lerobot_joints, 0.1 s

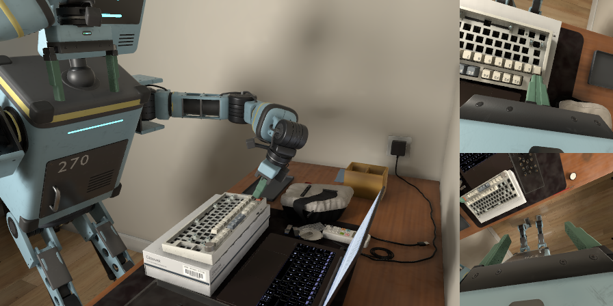R joints 157 32 -78 95 -53 115 -105, 398 -150 1216, 1 0 -100, 0 -100 0, 110. L joints 117 39 -90 74 -72 105 -132, 525 264 871, -44 -9 -89, -19 98 -1, 0. Torso joints 360. Base. Camera 1073 -561 1319, -59 75 -31, 79 61 -2
{"right_j1.pos": 157.4, "right_j2.pos": 32.1, "right_j3.pos": -78.3, "right_j4.pos": 95.1, "right_j5.pos": -52.9, "right_j6.pos": 115.1, "right_j7.pos": -105.1, "right_grip.pos": 100, "left_j1.pos": 116.7, "left_j2.pos": 38.8, "left_j3.pos": -90.0, "left_j4.pos": 74.2, "left_j5.pos": -72.2, "left_j6.pos": 104.8, "left_j7.pos": -131.5, "left_grip.pos": 0, "t1.pos": 360.3, "forward.pos": 0.0, "left.pos": 0.0, "turn_left.pos": 0.0}

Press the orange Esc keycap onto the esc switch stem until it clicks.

{"right_j1.pos": 157.6, "right_j2.pos": 32.2, "right_j3.pos": -78.2, "right_j4.pos": 95.1, "right_j5.pos": -52.8, "right_j6.pos": 115.2, "right_j7.pos": -105.0, "right_grip.pos": 100, "left_j1.pos": 118.5, "left_j2.pos": 39.6, "left_j3.pos": -90.0, "left_j4.pos": 76.1, "left_j5.pos": -70.8, "left_j6.pos": 106.1, "left_j7.pos": -129.9, "left_grip.pos": 0, "t1.pos": 359.8, "forward.pos": 0.0, "left.pos": -0.1, "turn_left.pos": 0.0}
